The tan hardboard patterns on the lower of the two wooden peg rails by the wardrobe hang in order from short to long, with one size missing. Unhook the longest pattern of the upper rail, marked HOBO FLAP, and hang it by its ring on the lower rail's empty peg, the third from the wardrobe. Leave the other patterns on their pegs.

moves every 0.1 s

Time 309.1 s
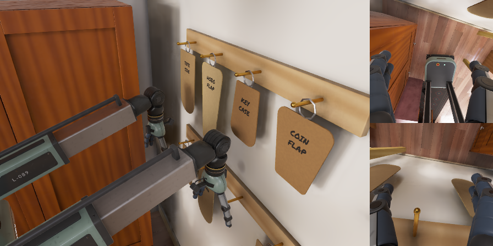C529 R519661401500600500441500581126t500425646i512574647m488574647e499604387 L469655470500600500559500419126t500575645i512426647m488426647e449600456

R500499500 L500499500
Rt500498499i500503499m500503499
Rt500490494i500510495m500510495
Rt500481487i500520488m500520488
Rt500477483i500524484m500524484
Rt500482485i500520486m500520486
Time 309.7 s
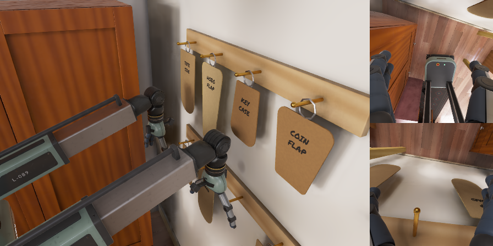C529 R519661401500600500441500581126t500405632i512594635m488594635e500604387 L469655470500600500559500419126t500575645i512426647m488426647e449600456

hold
hold
hold
Rt500501501i500499501m500499501
R498497500501500499500t500512510i500487508m500487508
R496495500502501497500
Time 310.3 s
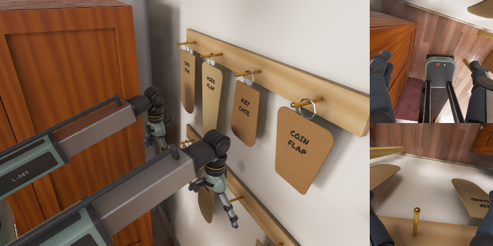C529 R519660402500600501441500581126t500404631i512596633m488596633e499604387 L469655470500600500559500419126t500575645i512426647m488426647e449600456

R493490502503501494500t500512510i500488507m500488507
R490484504505502491500t500506505
R486473508507502487500t500506504i500496502m500496502
R482462512509503485500t500503502i500496503m500496503
R480452517509503483500t500506503i500496502m500496502
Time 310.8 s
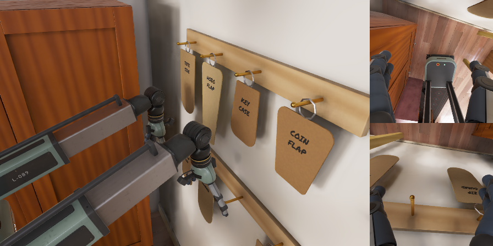C529 R514650405518598510444502583126t500415639i512586639m488586639e487598384 L469655470500600500559500419126t500575645i512426647m488426647e449600456

R480445520510504483500t500514506i500489505m500489505
R481442523510503483500t500501500i500499500m500499500
R482441524509503484500t500505502i500496502m500496502
R484441525509503484500t500494498i500504499m500504499
R485441525509503485500t500503502i500498501m500498501
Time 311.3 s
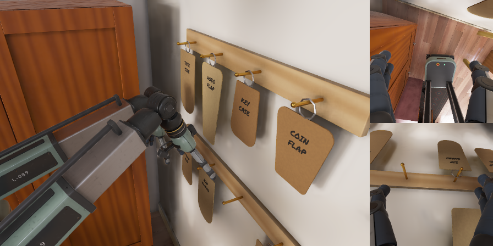C529 R507624416542588522449503586126t500420642i512582641m488582641e467582386 L469655470500600500559500419126t500575645i512426647m488426647e449600456

R487441526508503485500t500494498i500503500m500503500
R488441526508503485500i500502500m500502500
R489442527508503485500
R490442527509503485500
R491442528510503484500
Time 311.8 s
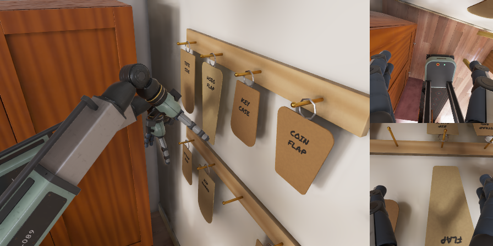C529 R502598428562573530454503589126t500415640i512584641m488584641e453568392 L469655470500600500559500419126t500575645i512426647m488426647e449600456

R493443528510503483500
R496447527510503482500
R498453525510503482500
R500464521509503484500
R502474515507502487500
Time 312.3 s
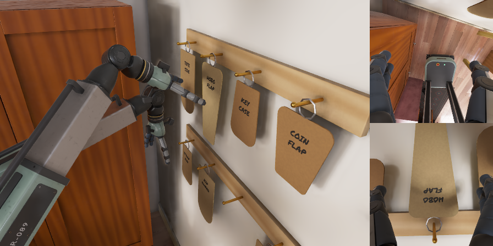C529 R501576439579550535459501591126t500415640i512584641m488584641e443560399 L469655470500600500559500419126t500575645i512426647m488426647e449600456

R503484509505502491500
R503491505503501494500
hold
R501499501501500498500
hold
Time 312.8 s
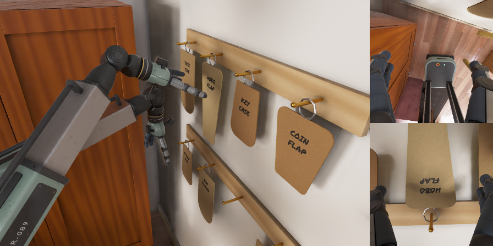C529 R502573442583542536460500592126t500415640i512584641m488584641e441561401 L469655470500600500559500419126t500575645i512426647m488426647e449600456

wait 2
R500499499
hold
R500498499
R500498498
hold
R500499499
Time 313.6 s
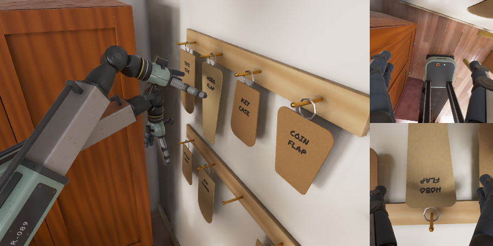C529 R502573441583542536460500592126t500415640i512584641m488584641e441561401 L469655470500600500559500419126t500575645i512426647m488426647e449600456

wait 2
R503499500
R506499501
R513499503
R520499506
R526499508
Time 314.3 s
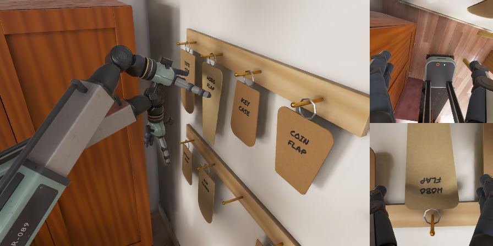C529 R506573442583542536460500592126t500415640i512584641m488584641e445561402 L469655470500600500559500419126t500575645i512426647m488426647e449600456

R529499510
R528499510
R525499510
R519499507
R512499505
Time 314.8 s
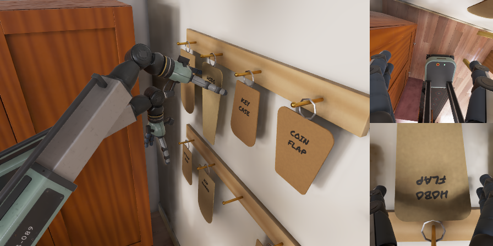C529 R518573447583542536460500592126t500415640i512584641m488584641e455560407 L469655470500600500559500419126t500575645i512426647m488426647e449600456

R506499502
hold
hold
Rt500508505i500492505m500492505
Rt500514506i500486506m500486506
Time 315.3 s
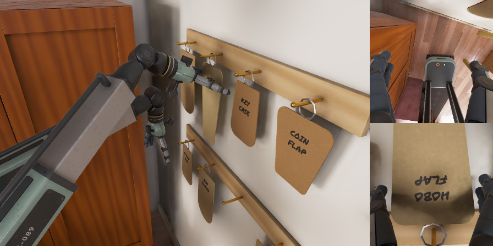C529 R519573448583542536460500592126t500419642i512581643m488581643e457560408 L469655470500600500559500419126t500575645i512426647m488426647e449600456

Rt500514505i500485505m500485505
Rt500509502i500487502m500487502
Ri500487500m500487500
Rt500493498i500499501m500499501
Rt500501501i500498502m500498502
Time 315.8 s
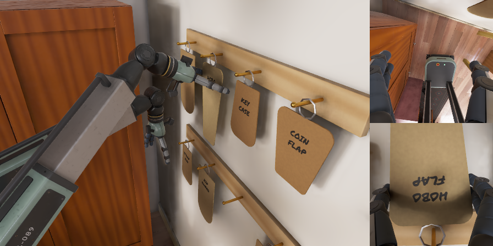C529 R519573448583542536460500592124t500425645i512565647m488567647e457560408 L469655470500600500559500419126t500575645i512426647m488426647e449600456

Rt500511504i500495503m500495503
Ri500490503m500488504
Rt500516505i500485501m500481502
Ri500485501
Rm500484501
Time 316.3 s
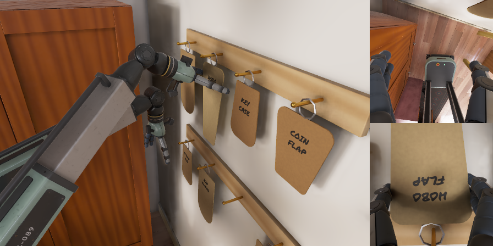C529 R519573448583542536460500592118t500427646i512561648m488562647e457560408 L469655470500600500559500419126t500575645i512426647m488426647e449600456

Rt500517505i500489501m500489501
hold
hold
R499495500
R496492499
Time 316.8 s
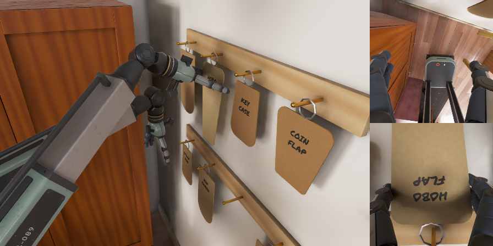C529 R519572448583542536460500592118t500427646i512562647m488562647e457560408 L469655470500600500559500419126t500575645i512426647m488426647e449600456

R490490497
R483491494
R477493491
R474497489
R473499487i500487502
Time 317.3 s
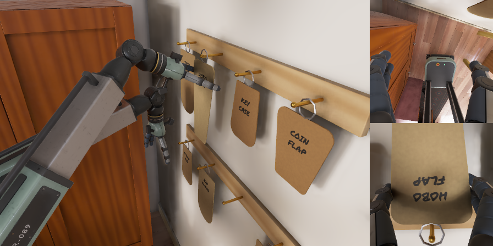C529 R511570444583542536460500592118t500427646i512562647m488562647e450558405 L469655470500600500559500419126t500575645i512426647m488426647e449600456

R474502486
R477511483500500501500
R483521479
R492534475499500502500
R500544472498500503500
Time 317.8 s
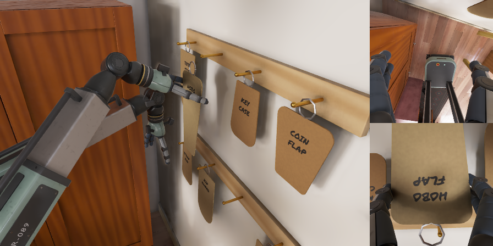C529 R503579436583543536460500592118t500427646i512562647m488562647e442564397 L469655470500600500559500419126t500575645i512426647m488426647e449600456

R507551470498500504500
R510554470
R512556470499500502500
R513555471
R513555471t500515505
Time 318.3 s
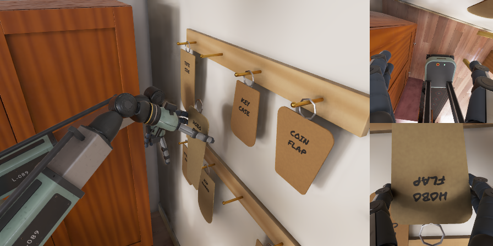C529 R508603423581546536460500592118t500427646i512562647m488562647e445584384 L469655470500600500559500419126t500575645i512426647m488426647e449600456

R513555472
R513556473
R513556473
R513556475
R512557476
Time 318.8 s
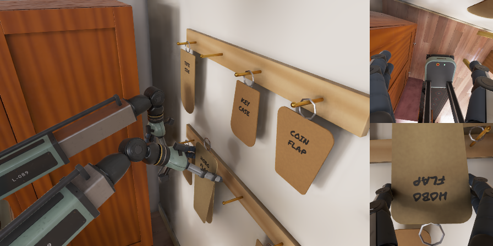C529 R514629411581546535460500592118t500427646i512562647m488562647e448605372 L469655470500600500559500419126t500575645i512426647m488426647e449600456

R512558478
R512559479
R512559482
R512559484501500500500
R511558486501500499500
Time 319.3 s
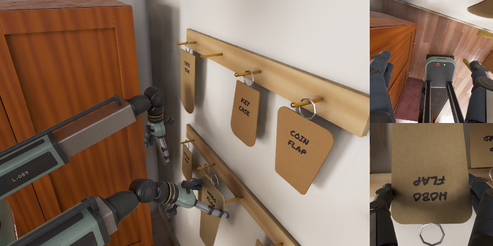C529 R520656403581546536460500592118t500427646i512562647m488562647e451626364 L469655470500600500559500419126t500575645i512426647m488426647e449600456

R511555488501500498500
R509548492
R507539495
R504527497
R502517497
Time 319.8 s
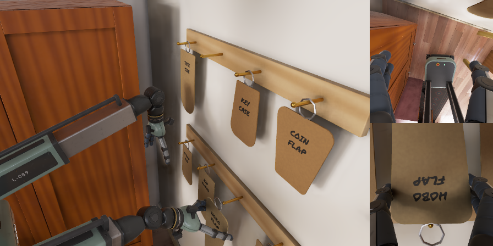C529 R523674400582544536460500592118t500427646i512562647m488562647e454643362 L469655470500600500559500419126t500575645i512426647m488426647e449600456

R501508498t500514504i500486502m500488503
hold
R500500500
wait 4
R500499501
hold
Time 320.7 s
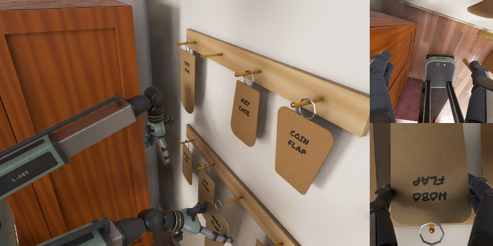C529 R524676399582545536460500592118t500426646i512561647m488562647e455645361 L469655470500600500559500419126t500575645i512426647m488426647e449600456

hold
hold
R503497501
R507495502500500499500
R514495505
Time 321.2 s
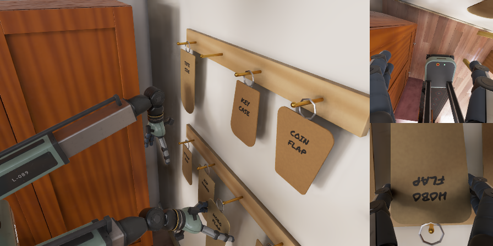C529 R525675400582544536460500592118t500426646i512561647m488562647e455644362 L469655470500600500559500419126t500575645i512426647m488426647e449600456

R519496508
R523497510501500499500
R524499510
R521504509501500499500
R516507507500500499500
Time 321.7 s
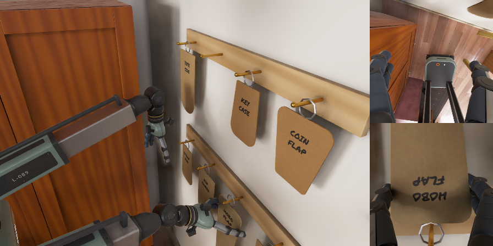C529 R535675404583543536460500592118t500426646i512561647m488562647e464645366 L469655470500600500559500419126t500575645i512426647m488426647e449600456

R509509504
R505508502
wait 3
Rt500510504i500490502m500492502
Rt500503502i500497501m500497501
Rt500499500i500501500m500501500
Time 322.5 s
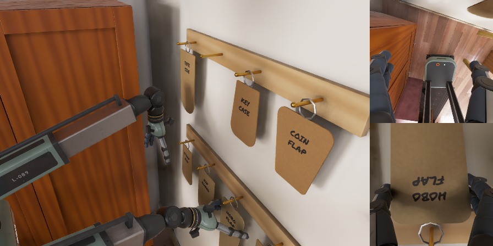C529 R537678405583542536460500592122t500423645i512562648m488563647e467648368 L469655470500600500559500419126t500575645i512426647m488426647e449600456

Rt500498499i500503500m500503500
Rt500497498i500505500m500505500
Rt500494496i500514498m500511499
Rt500494496i500512498m500512498
Rt500499500m500508498
Rt500504502
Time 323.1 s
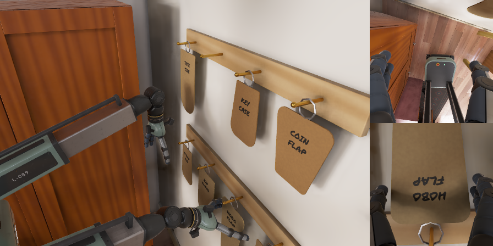C529 R537678405583542536460500592126t500417641i512576646m488576645e467648368 L469655470500600500559500419126t500575645i512426647m488426647e449600456

Rt500505503
hold
hold
R499499499t500496497i500506496m500505497
R496499498t500494497m500506497
R492499497500500501500t500495497m500505497
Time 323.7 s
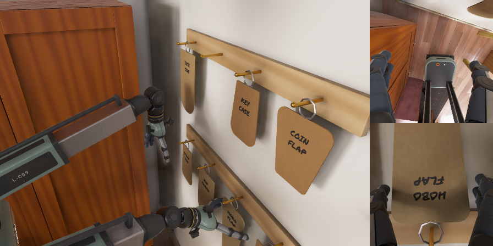C529 R536678405583542536460500592126t500419642i512580643m488580643e466648368 L469655470500600500559500419126t500575645i512426647m488426647e449600456

R485498494499500503500
R478497491498500505500
R471494487496500509500
R466492485494500513500
R466490485493500515500
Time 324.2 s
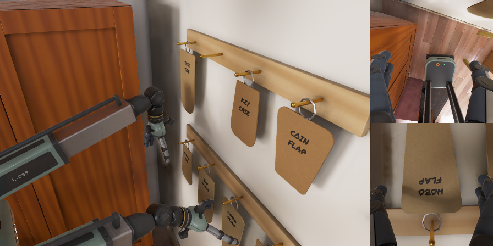C529 R526677400578552534460500592126t500416641i512582642m488582642e459642364 L469655470500600500559500419126t500575645i512426647m488426647e449600456

R468490487493500515500
R474490490494500514500
R480491492496500512500
R487493494497500508500
R492495496498500505500
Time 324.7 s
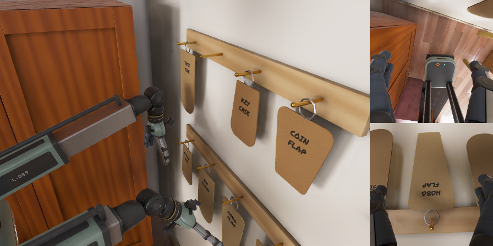C529 R515673396566569529460500592126t500416641i512582642m488583642e455632362 L469655470500600500559500419126t500575645i512426647m488426647e449600456

hold
R498498499
hold
hold
hold
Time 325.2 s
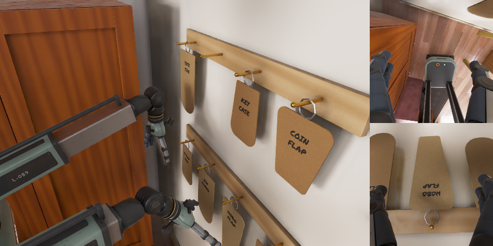C529 R514673395565570528460500592126t500416641i512582642m488583642e455630362 L469655470500600500559500419126t500575645i512426647m488426647e449600456

hold
hold
hold
hold
hold
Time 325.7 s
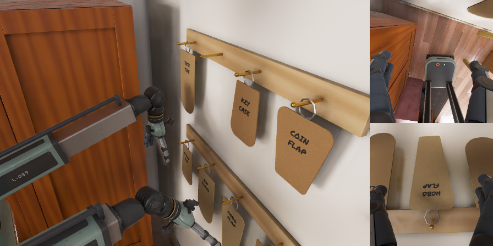C529 R514673395565570528460500592126t500416641i512582642m488583642e455630362 L469655470500600500559500419126t500575645i512426647m488426647e449600456

done
